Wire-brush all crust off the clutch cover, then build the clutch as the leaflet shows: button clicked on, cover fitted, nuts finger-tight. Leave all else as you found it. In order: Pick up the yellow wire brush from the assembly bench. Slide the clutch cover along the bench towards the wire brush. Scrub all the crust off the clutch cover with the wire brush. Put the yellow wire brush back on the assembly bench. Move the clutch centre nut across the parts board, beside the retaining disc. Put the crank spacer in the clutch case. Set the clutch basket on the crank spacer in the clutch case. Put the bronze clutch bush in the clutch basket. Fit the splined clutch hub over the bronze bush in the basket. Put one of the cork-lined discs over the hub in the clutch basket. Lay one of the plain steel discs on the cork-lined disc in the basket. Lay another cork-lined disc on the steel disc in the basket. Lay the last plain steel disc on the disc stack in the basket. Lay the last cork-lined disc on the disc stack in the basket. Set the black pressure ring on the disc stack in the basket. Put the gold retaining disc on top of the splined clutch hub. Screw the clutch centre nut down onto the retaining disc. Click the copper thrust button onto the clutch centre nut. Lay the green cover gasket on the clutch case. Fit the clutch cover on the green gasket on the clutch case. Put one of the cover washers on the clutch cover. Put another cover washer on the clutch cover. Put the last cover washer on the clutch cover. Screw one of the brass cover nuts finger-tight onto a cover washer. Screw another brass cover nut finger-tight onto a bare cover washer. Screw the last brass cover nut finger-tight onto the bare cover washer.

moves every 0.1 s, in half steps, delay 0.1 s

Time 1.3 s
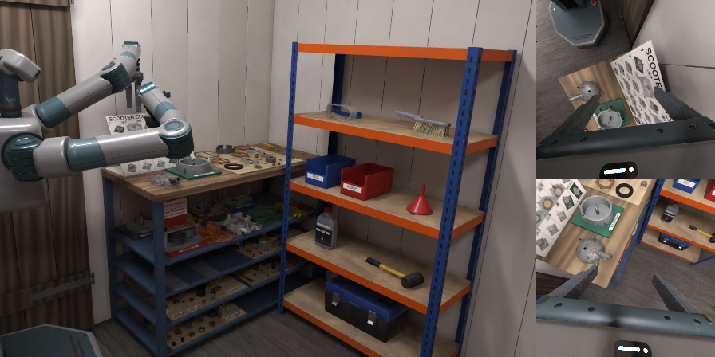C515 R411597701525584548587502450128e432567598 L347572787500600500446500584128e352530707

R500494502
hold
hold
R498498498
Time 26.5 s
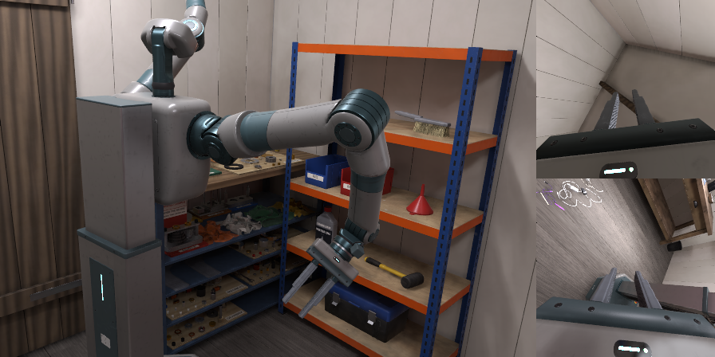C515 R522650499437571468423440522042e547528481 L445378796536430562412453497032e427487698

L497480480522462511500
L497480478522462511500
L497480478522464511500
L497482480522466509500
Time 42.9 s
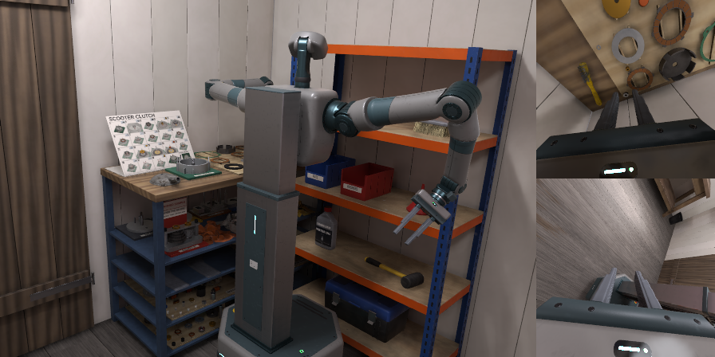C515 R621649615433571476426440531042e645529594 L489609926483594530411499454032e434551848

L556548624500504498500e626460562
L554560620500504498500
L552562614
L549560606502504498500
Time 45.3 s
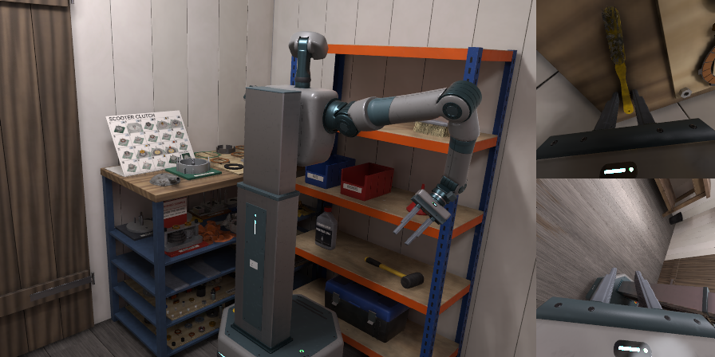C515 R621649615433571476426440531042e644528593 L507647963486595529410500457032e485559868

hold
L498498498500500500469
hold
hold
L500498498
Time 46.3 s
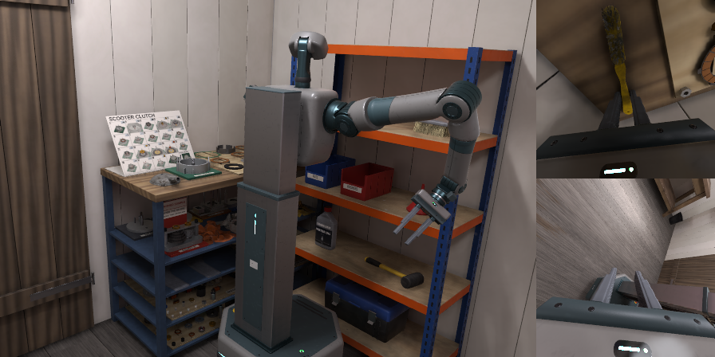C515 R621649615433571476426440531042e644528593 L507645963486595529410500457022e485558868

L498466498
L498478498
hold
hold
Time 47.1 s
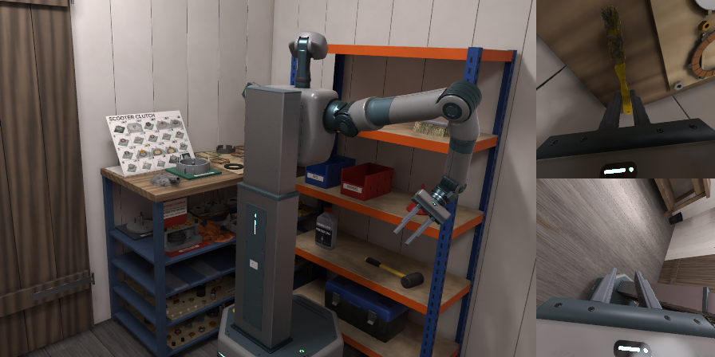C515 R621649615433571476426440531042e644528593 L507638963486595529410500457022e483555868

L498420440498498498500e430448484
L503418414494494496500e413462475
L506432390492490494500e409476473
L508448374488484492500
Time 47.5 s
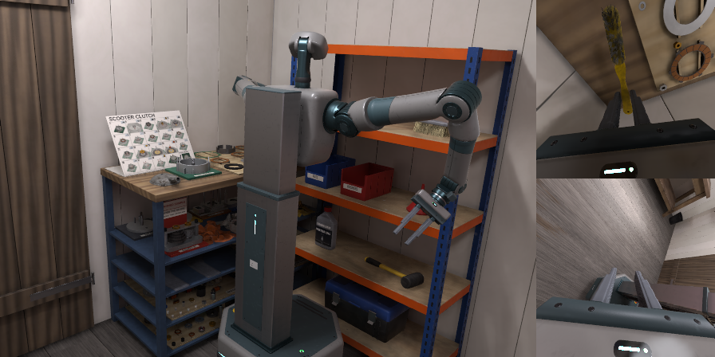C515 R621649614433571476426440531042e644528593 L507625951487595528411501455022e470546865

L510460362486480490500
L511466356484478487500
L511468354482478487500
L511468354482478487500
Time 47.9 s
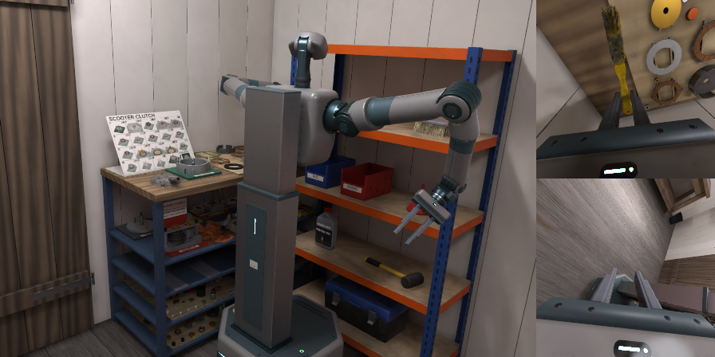C515 R621649615433571476426440531042e644529593 L510618927490597521417504444022e454545858

L513466354482478489500
L513466354482478489500
L513466354480478489500
L511468360480478491500
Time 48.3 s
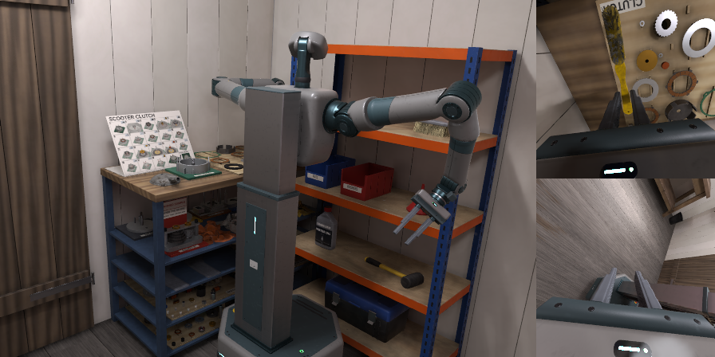C515 R621649615433571476426440531042e644529593 L512612901495599511426504433022e442547853

L510470370482480491500
L507478396486484494500
L506484428490488496500
L503490460492494498500
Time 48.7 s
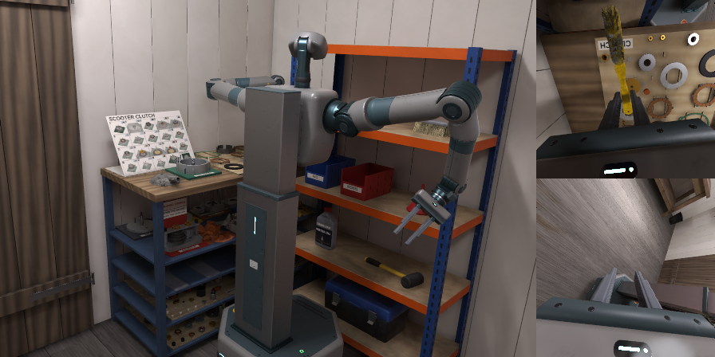C515 R621649614433571476426440531042e645529593 L514607880499600502434501425022e436550849

L501494484
hold
hold
hold
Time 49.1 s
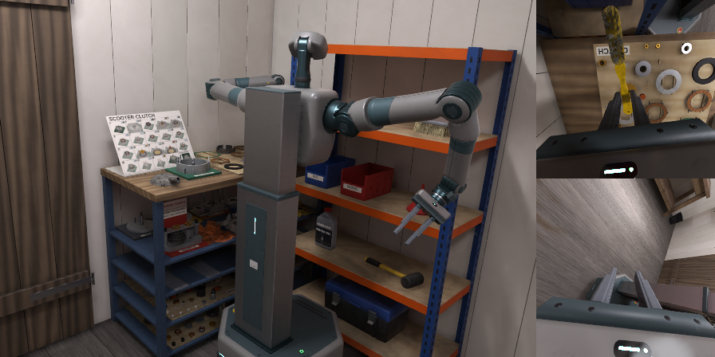C515 R621649615433571476426440531042e645529593 L515606877500600500435500424022e435550848

B497500500
B492501501
B486502502
B481503503
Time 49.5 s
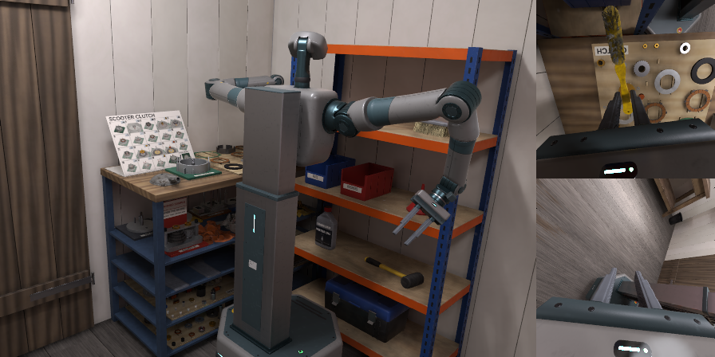C515 R620650614433570476426440531042e643529593 L513607875499600500436499424022e434550847

B475504503
B469504504
B464504504
B460505505
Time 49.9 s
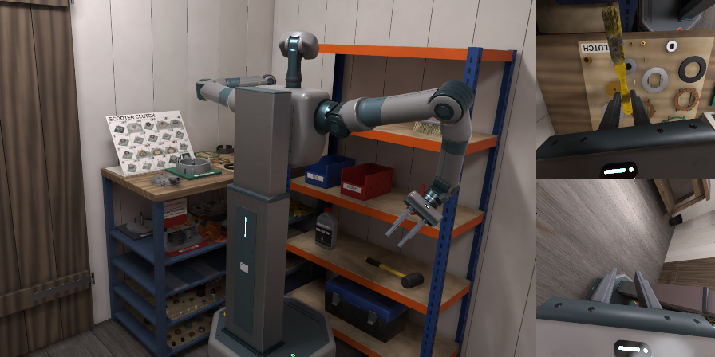C515 R611649607434571475426440530042e636528587 L501607868500600500436500423022e424550840

B456506506
B451507507
B446507507
B443508507
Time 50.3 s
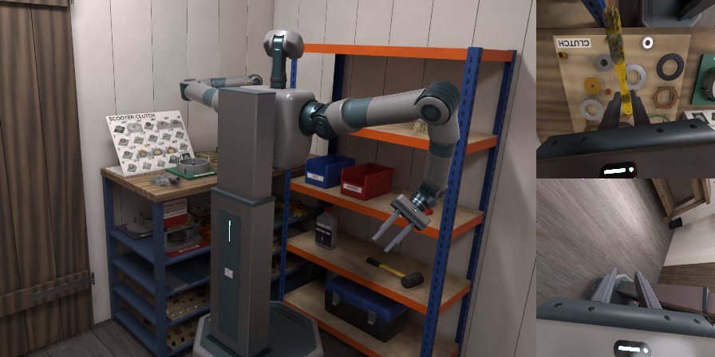C515 R597649597434570474425440529042e623529578 L482607855500600500438500422022e406550826

B440508507
B436509508
B433509509
B431509509
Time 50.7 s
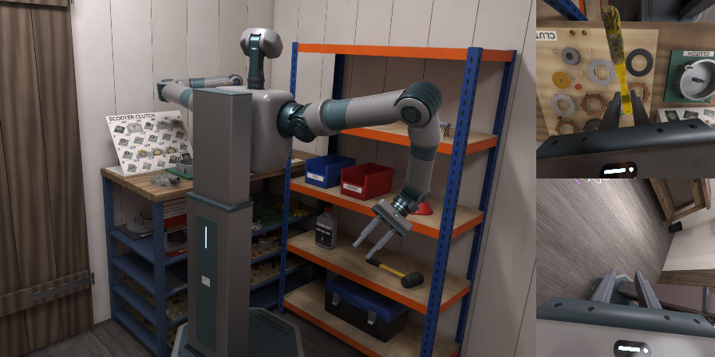C515 R578649582435570473424440527042e605529564 L457606837500600500440500420022e383550808

B430509509
B429509509
B428509509
B427510509
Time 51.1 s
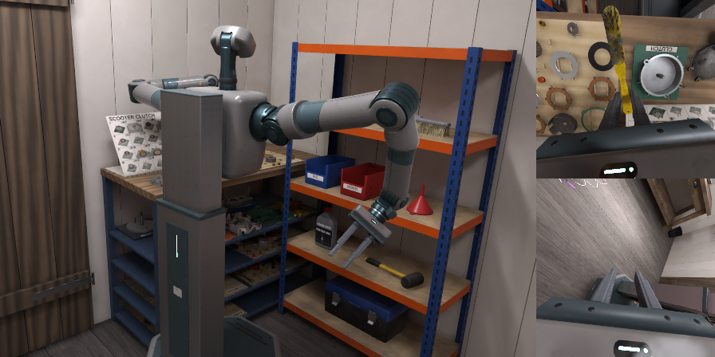C515 R557649564435571471424440525042e584529547 L429606816500600500442500419022e355550785

B427510510
B427509510
B428509509
B429510509
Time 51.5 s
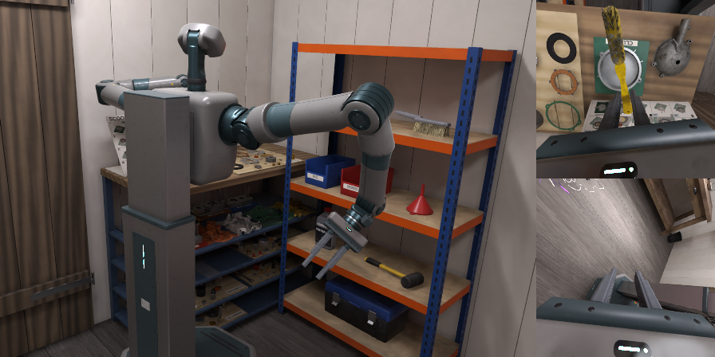C515 R535649545436571469423440523042e563529529 L400607794500600500444500417022e328550760

B431509509
B434508508
B436508508
R500500498 B439508508
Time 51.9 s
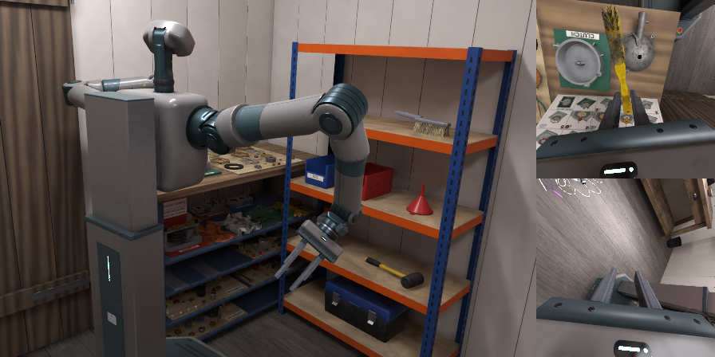C515 R515649527437571467422440521042e544529512 L374606772500600500446500416022e302550736

B443508508
B446508507
B450507506
B455506505
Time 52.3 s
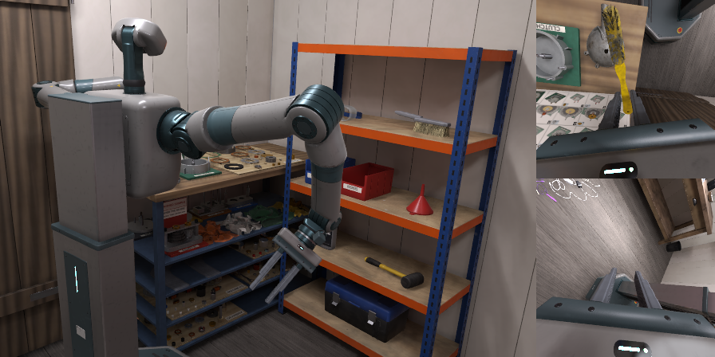C515 R499649512438571466422440519042e528529497 L352606753500600500448500414022e281550715

B460505505
B464505505
B469504504
B475503503
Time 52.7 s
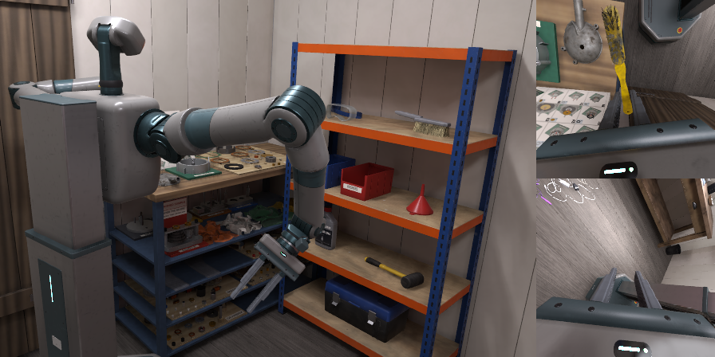C515 R489649501438571465422440518042e516529485 L338606740500600500450500414022e266550700

B480503503
B486502502
B491501501
hold
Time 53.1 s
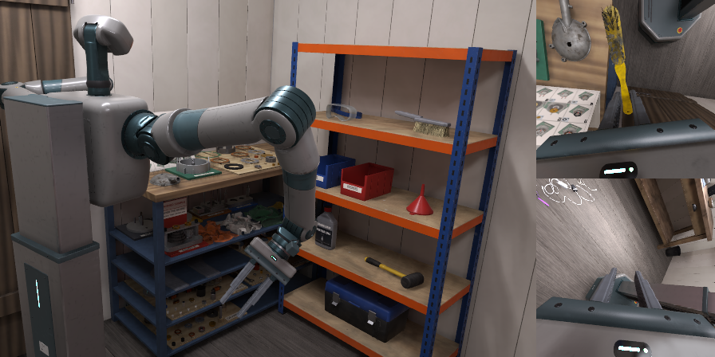C515 R484649496439571465421440517042e511529480 L331606734500600500450500413022e259550693

hold
hold
hold
hold
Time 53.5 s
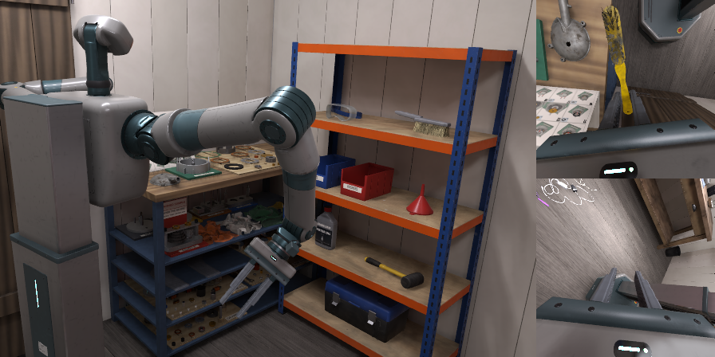C515 R484649496439570465422440517042e510529479 L331607734500600500450500413022e259550692

R500498500 L500496496
R506494514504500502500 L514496492
R517490535510500506500 L536494487
R534482565520500511500 L571490474
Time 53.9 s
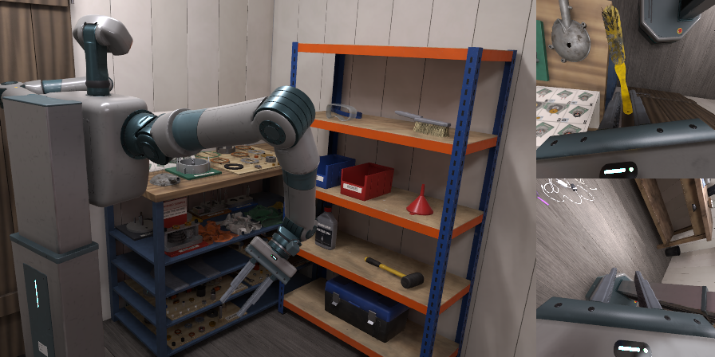C515 R484649497438571465422440516042e510529479 L333606733500600500450500413022e259550692

R549474594525498517500 L601486463
R560468614531498519500 L624484454
R564466624535498521500 L634482450498500498500e590446561
R566464628537500521500 L638482446494502492500e598450557
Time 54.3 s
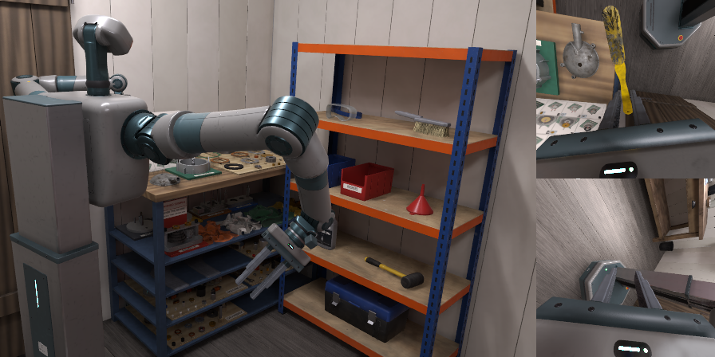C515 R493644515431569476428430505042e513534480 L351604727499600500450500413022e269544701

R564462630537500519500 L638482444488504486500e594456549
R564462630539500517500 L640482443479506477500e585470541
R564460630539500517500 L644480443471508469500
R566460630540502515500 L646480441467508463500
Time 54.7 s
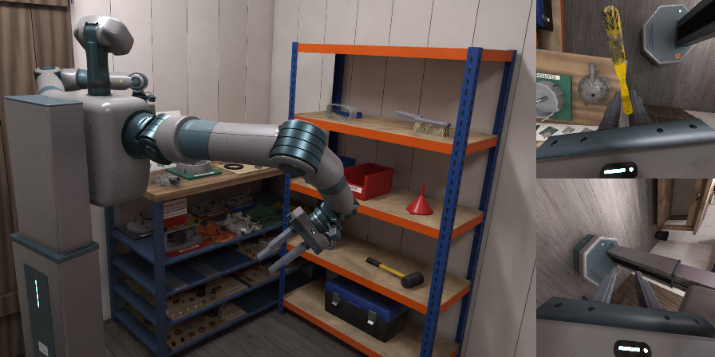C515 R506638538423564492437423487042e519545484 L377601718507599491448496415022e286536710

R566460630540502515500 L646480441465508461500
R566460630540502513500 L646482441465508461500e567518530
R564460630542502511500 L644486443465510459500e567524528
R564460630542504509500 L646492443467510457500
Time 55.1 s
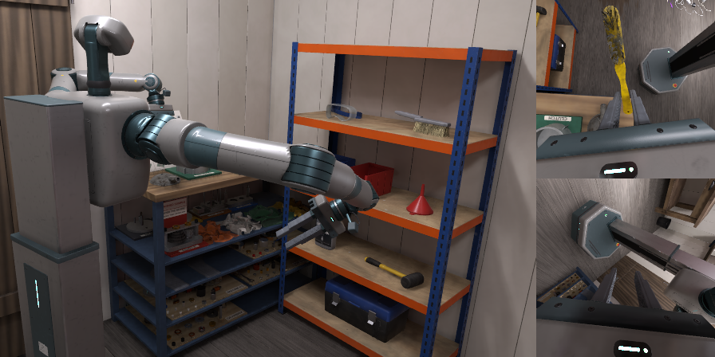C515 R518630562418556507445423468042e525558493 L404598707527591470442491419022e299537717

R556458630542504509500 L644496445467508457500
R534450627540506509500 L644498445467506457500
R508444626540506507500 L644500445467506457500
R476436623540508505500e513514534 L642500445469504457500e585580521
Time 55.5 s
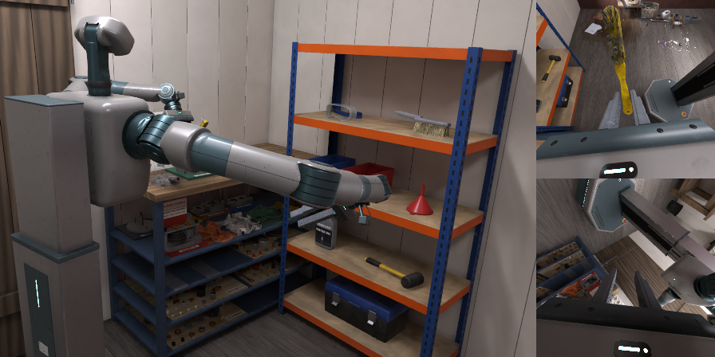C515 R527623586415547522449430450042e531570506 L431598697546574451435491425022e313544722

R454428621542508503500 L642498447469504455500e590586513
R440424620542510503500 L640496447469502455500e594602505
R436422618542510503500e505512520 L640498449469502455500e600614499
R438422620542510501500 L636498450469502457500e602622487
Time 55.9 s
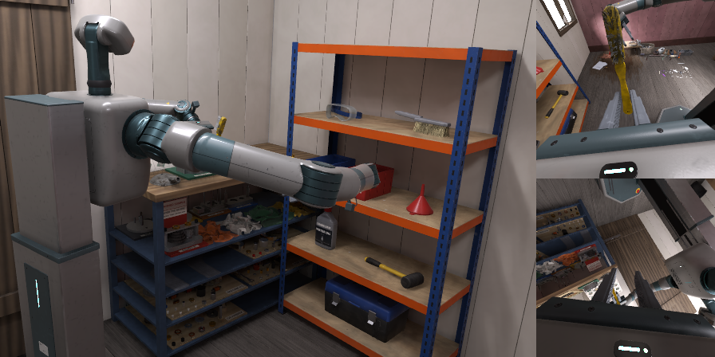C515 R520610608415537537448443436042e533572511 L458598686560549437430494429022e330559725

R438424620542512501500 L627498456473502459500
R438422620542514499500 L599496467479500467500
R436422618540514499500 L567496478485498477500
R436422618540514497500 L532496491
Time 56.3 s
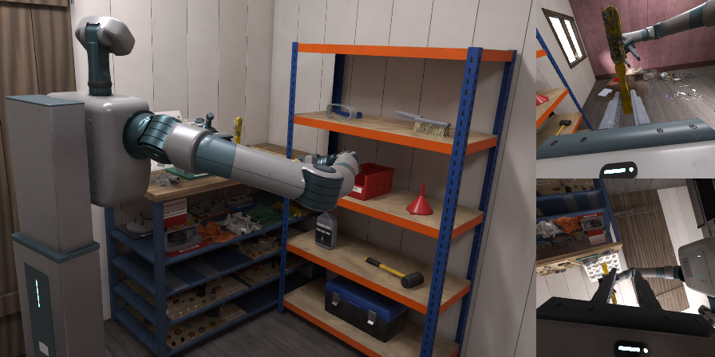C515 R509596630417525550444461427042e534575515 L479598679567525430428499431022e348579722

R436420620540516497500 L510496496496498494500
R438422620540518495500
R440424618540518495500
R442426614538518495500 L498498500
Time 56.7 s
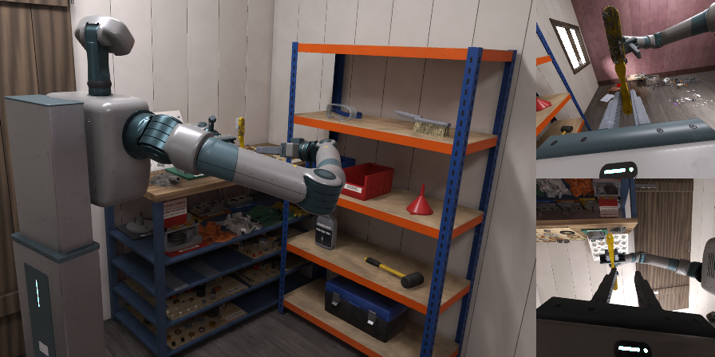C515 R498582652423513562436481425042e536581525 L482598678568520430428500430022e351584720

R447430606534516495500e505530578
R457444585528514495500
R468460559520510497500
R477480533
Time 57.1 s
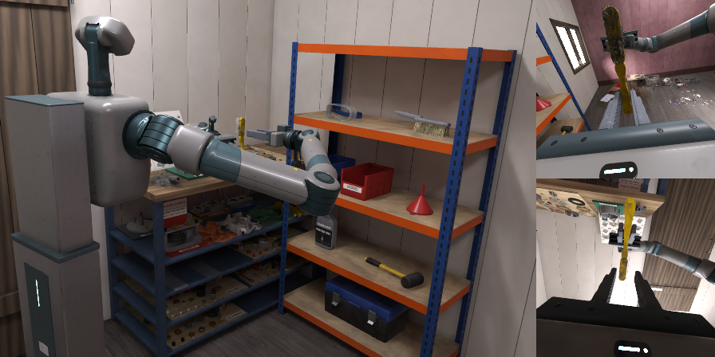C515 R489571670429502570430498429042e537586538 L482598678568520430428500430022e351584720

R481490519504504500500
R479498517
R473498523
R467498531
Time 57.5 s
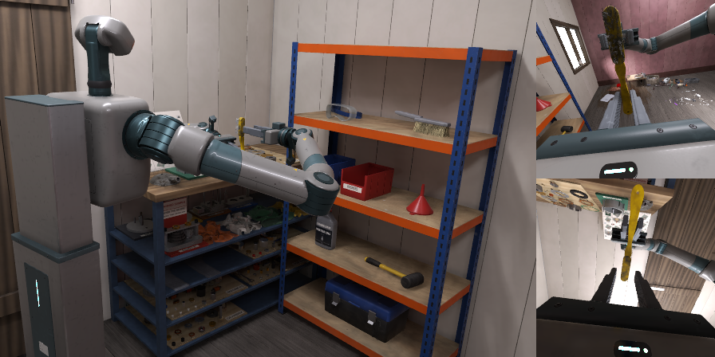C515 R486569674430500572428500430042e537588542 L482598678568520430428500430022e351584720

R465498533
R465498533
R467498529
R473498523
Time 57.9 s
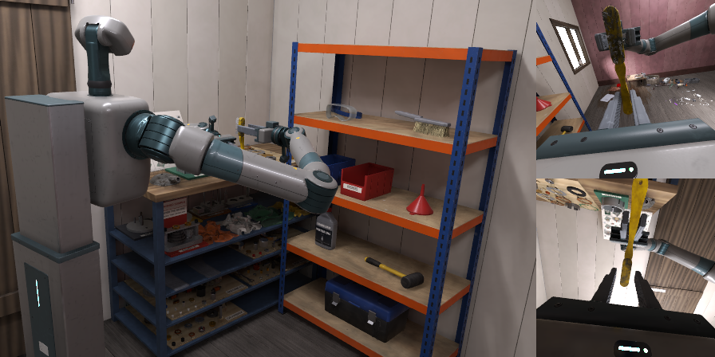C515 R480569680430500572428500430042e537588549 L482598678568520430428500430022e351584720

R481498515
hold
R494498502500500500460
R496498498500500500460
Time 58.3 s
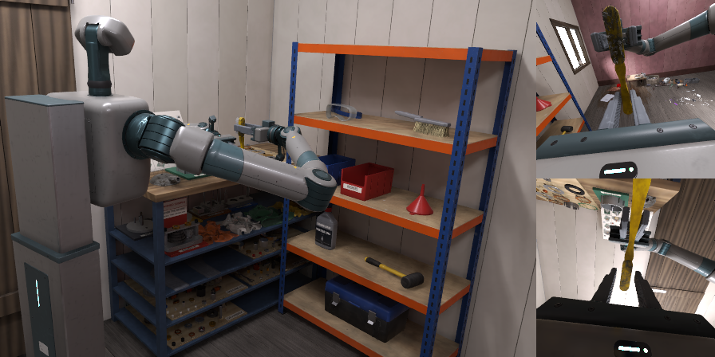C515 R478569683430500572428500430042e537589553 L482598678568520430428500430022e351584720

R496498498500500500464
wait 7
L496498500
hold
hold
B499504503
B496517510
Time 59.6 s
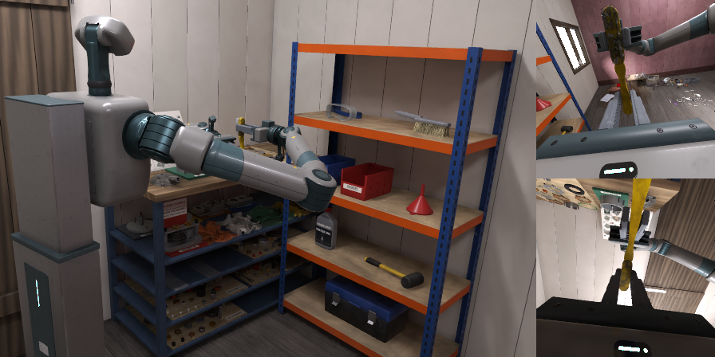C515 R477569683430500572428500430021e537589553 L482598678568521430428500430022e351584720

B492532518
B490541523
R482494503 B490541524
B492532519
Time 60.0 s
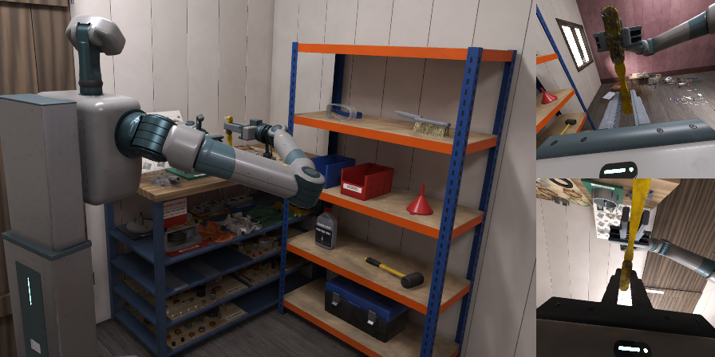C515 R461569692427500568432500427021e526588565 L466598687571521433432500427022e332584723

L510500494 B496516509
hold
hold
hold
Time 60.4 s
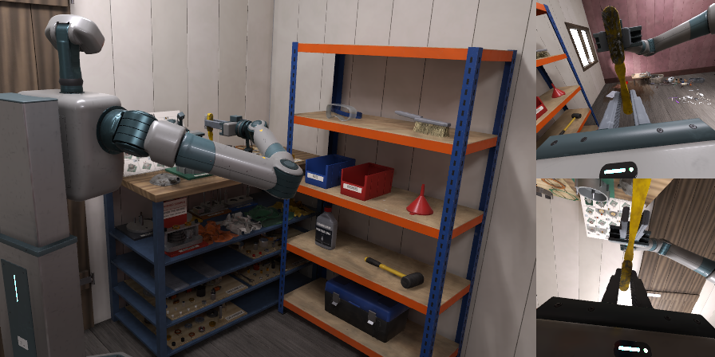C515 R447569699425500566434500425021e517589573 L452598694574520436434500425022e319584725

hold
hold
hold
hold
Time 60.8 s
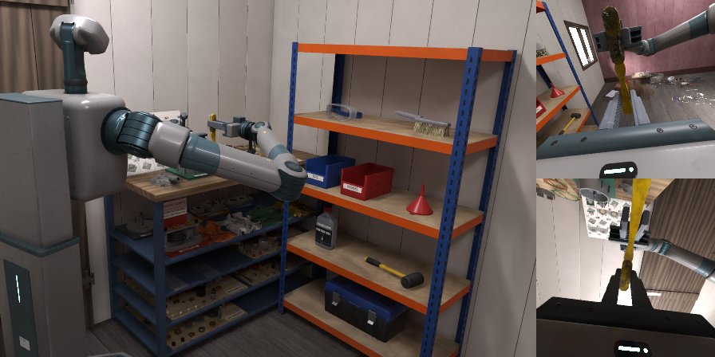C515 R448569698425500566434500425021e518589573 L453598694574520436434500425022e319584725

hold
hold
hold
hold
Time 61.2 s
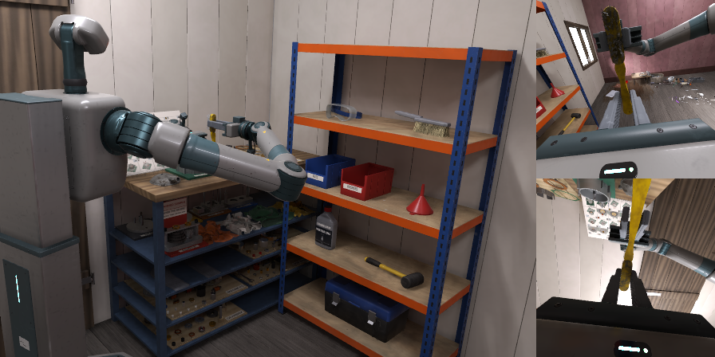C515 R448569698425499566434500425021e518589573 L453598694574520436434500425022e319584725

R496498498500500500500 L496498498
Le506526492
L498498498e508544486
Le511556482
